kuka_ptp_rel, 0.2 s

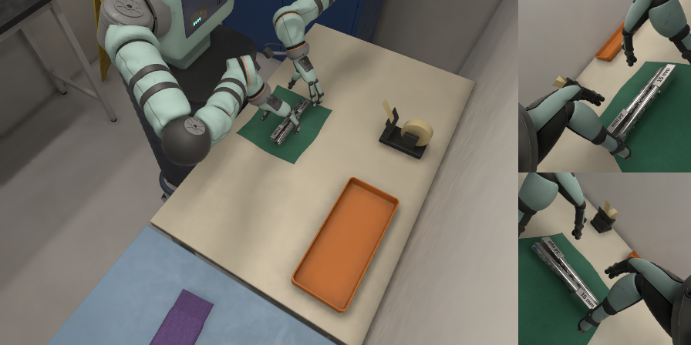R joints 76 48 -94 136 56 -97 137, 355 -67 73, -2 8 -100, 99 16 0, 81, tips 13 -11 103, 17 89 104, 3 90 106. L joints 75 49 -92 135 53 -92 131, 359 61 71, -2 -9 -100, -97 22 0, 81, tips 13 10 103, 18 -89 104, 3 -90 106. Torso joints 270. Base. Camera 659 -655 883, -28 44 -85, 85 53 -1

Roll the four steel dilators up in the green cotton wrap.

L: PTP_REL {A1 0.22, A2 -0.11, A3 -0.10, A4 -0.06, A5 0.51, A6 0.16, A7 -0.61}
